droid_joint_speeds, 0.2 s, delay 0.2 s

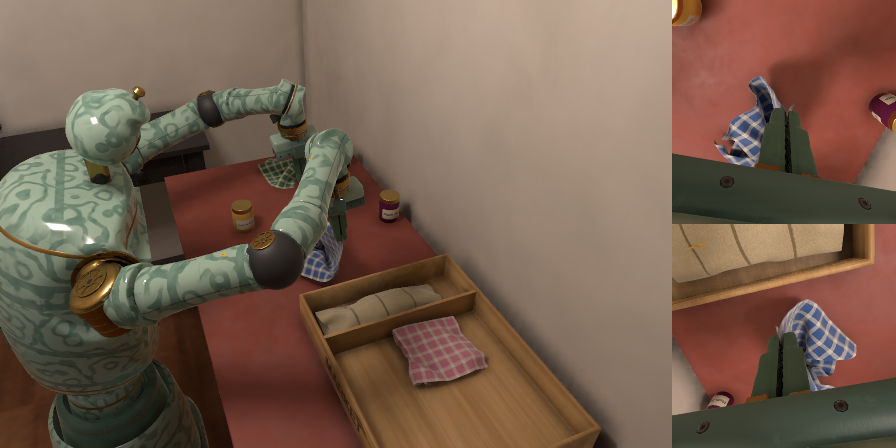R joints 128 29 -96 87 -114 115 109, 576 -142 175, 10 -1 -99, -99 -1 -10, 2. L joints 113 24 -74 86 141 -135 22, 571 112 176, 11 -1 -99, 99 -2 11, 2. Torso joints 198. Base. Camera 239 -1020 906, 28 75 -60, 93 -35 -1

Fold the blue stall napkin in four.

[0.25, -0.12, -0.01, -0.35, -0.05, 0.06, -0.25, 0.97, 0.26, -0.13, 0.06, -0.36, -0.05, -0.09, -0.18, 0.97, 0.000, 0.000, 0.000, 0.00]
